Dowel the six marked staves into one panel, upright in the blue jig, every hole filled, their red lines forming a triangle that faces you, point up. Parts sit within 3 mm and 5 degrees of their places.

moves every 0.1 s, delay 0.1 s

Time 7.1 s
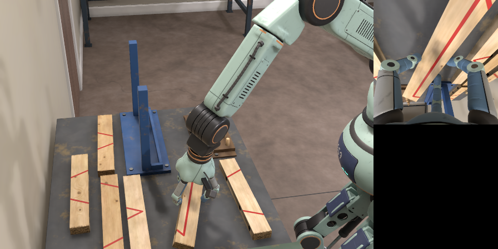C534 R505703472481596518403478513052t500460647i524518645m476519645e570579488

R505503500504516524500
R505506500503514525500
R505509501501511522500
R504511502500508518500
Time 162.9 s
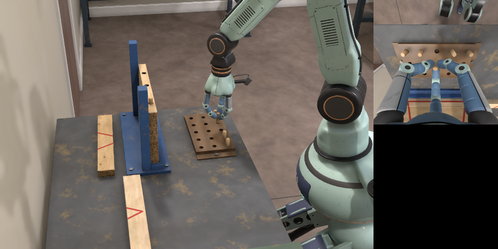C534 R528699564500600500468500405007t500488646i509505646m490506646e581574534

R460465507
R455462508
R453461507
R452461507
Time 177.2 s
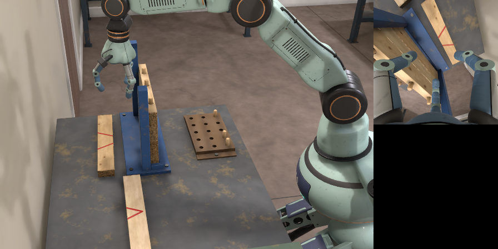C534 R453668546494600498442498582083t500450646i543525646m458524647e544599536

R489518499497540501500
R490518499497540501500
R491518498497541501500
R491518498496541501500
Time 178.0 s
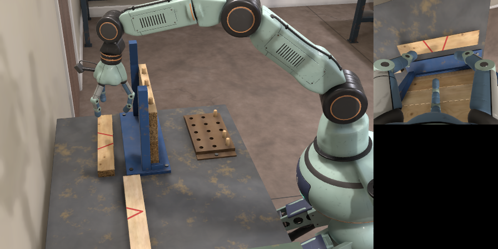C534 R445685545488599497562509578083t500450646i543525646m458524647e537606536

R496521500495540501500
R496521500495538501500
R496522500495533501500
R497523500497525501500
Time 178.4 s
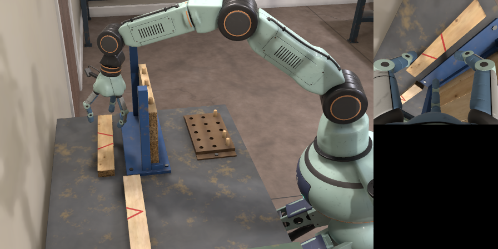C534 R443693545486599497592514537083t500450646i543525646m458524647e536608536

R498523500498515500500
R500520499499507500500
R500517500
R500509500
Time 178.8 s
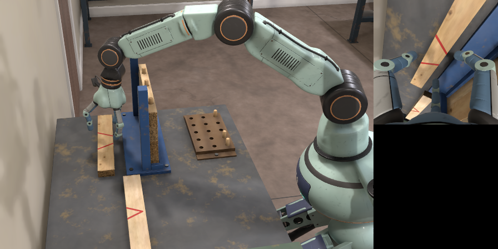C534 R443703544485599497597515517083t500450646i543525646m458524647e534611536

hold
hold
hold
R500507501
R500514502
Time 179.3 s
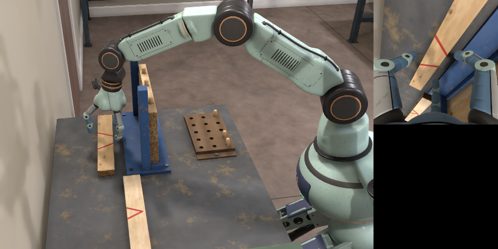C534 R443704545485599497597515517083t500450646i543525646m458524647e533612536

R500518502
R500518501
R500516500
R500512500
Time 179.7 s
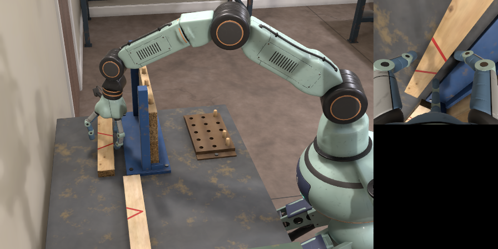C534 R443712545485599497597515517083t500450646i543525646m458524647e532615537

R500507500
R500502500
hold
hold
Rt500512500i490494500m510494499
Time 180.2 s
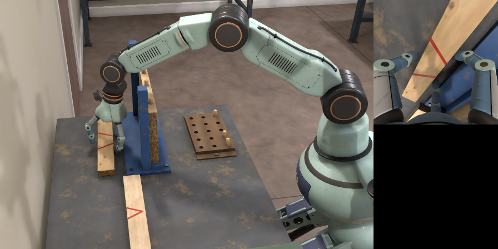C534 R443715545485599497597515517083t500450646i543525646m458524647e531616537

hold
Rt500512500i490494500m510494499
Rt500501500i499499500m501499500
Rt500504499i495497499m505496499
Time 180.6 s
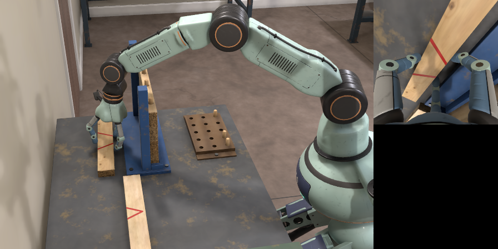C534 R443715545485599497597515517065t500459647i535521646m466520646e531616537

Rt500509498i490494497m510493497
Rt500511497i488492496m512492496
Rt500514497i488491496m513491496
R500495499
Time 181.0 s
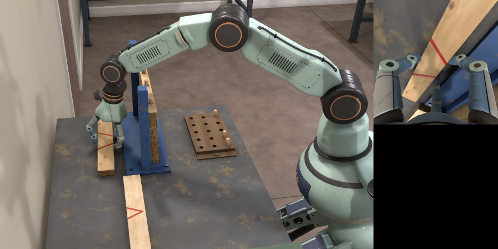C534 R443715545485599497597515517057t500459646i528519645m472519645e531616537

R501486498500499500500i492492498m508492498
R502478490502496500500
R504474477505492499500
R506475466508487498500
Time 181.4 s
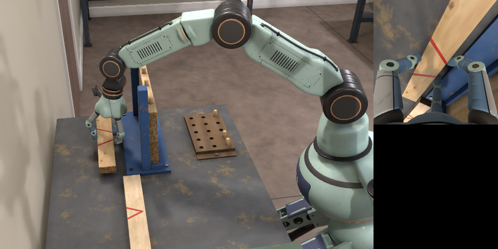C534 R443708542485599499597514522053t500460646i525519645m476519645e532613535

R508479459509484497500
R509483455510483497500
R511486454511481497500
R514488456511480496500
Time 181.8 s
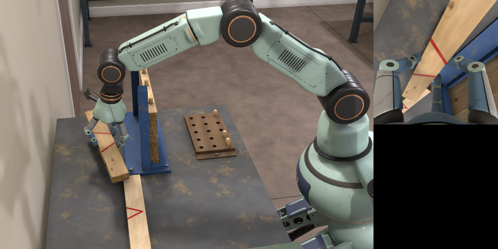C534 R447700524488599510589506546052t500460646i524519645m476519645e536608525

R518489459512479495500
R522493464512478495500
R526496467512477495500
R531499472512476494500
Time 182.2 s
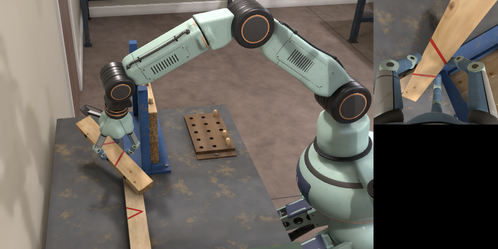C534 R456696507489596524569490572052t500460646i524519645m476519645e540604515

R535502476513476494500
R538504481513476494500
R541506486514476493500
R543507493514477492500
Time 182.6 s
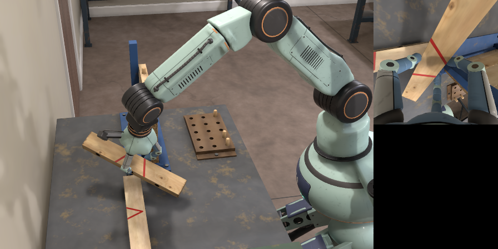C534 R471697498485591538537469588052t500460646i524519645m476519645e548597508

R544507499514479492500
R546507506514481492500
R547508512513482492500
R546508515513483492500
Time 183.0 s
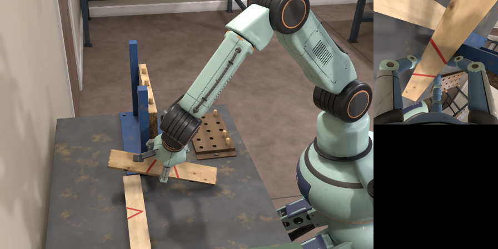C534 R491700499481583552504448585052t500459646i524519645m476519645e556591505

R545509517513484492500
R539511516512487492500
R531514512510491493500
R520516507506494495500
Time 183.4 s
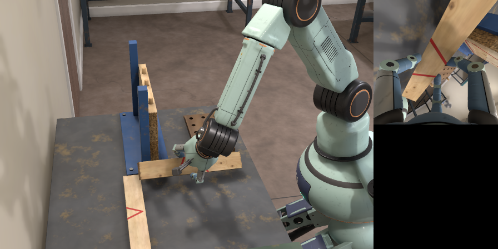C534 R510705507476574563478433571052t500459646i524519645m477519645e562588504

R509516503503498498500
R503512501
R500505500500500500500
R500502500
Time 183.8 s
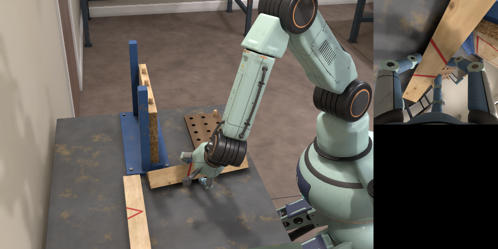C534 R512710508476573564475431568051t500461646i524520645m477520645e560590501

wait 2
Rt500506499i498495499m502495499
R500501499499500500500t500499500i500499500m500499500
Rt500498500i502501500m498501500
R500501499498500500500t500496500i504501500m496501500
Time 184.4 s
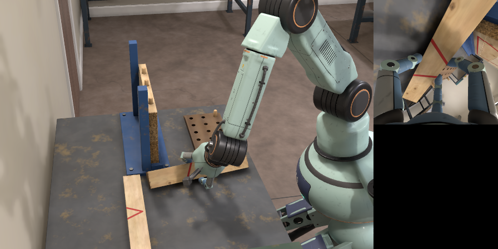C534 R513710508476573564475432569053t500461646i524521645m477521645e560590502

Rt500496500i504501500m496501500
R500500499497500499500t500498500
R501499498496500498500
R501498497495500498500
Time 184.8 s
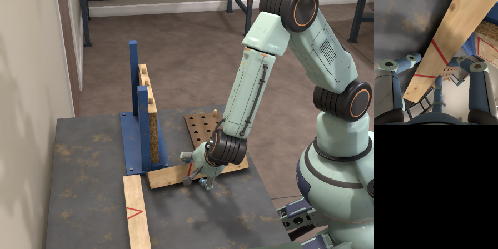C534 R513710508476575561474434571060t500458646i527523645m474524645e560589502

R501497496493500498500t500501500i501499500m499499500
R502496496491500497500m499498500
R502495495489500496500
R502495493488500496500t500501500
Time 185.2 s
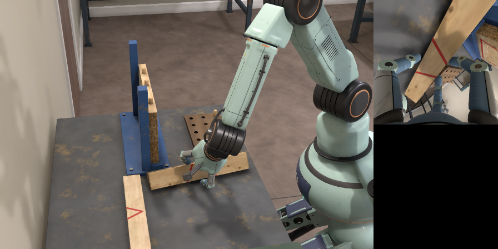C534 R513709506479582554472442577061t500458646i528523645m473524645e563586506

R503495492487501495500
R503495492486500495500m499498501
R503496492486500495500i499500500
R502496493487500495500i499500500
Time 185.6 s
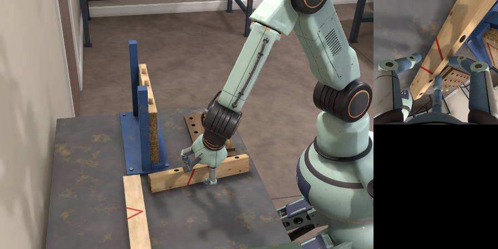C534 R515707502485592537469460586060t500459646i529523645m473523645e568581512

R500493499488500496500
R498491506489500496500i503501500m497501500
R496492515484500493500i506500501m495500500
R493497519479500491500i506499502m494500501
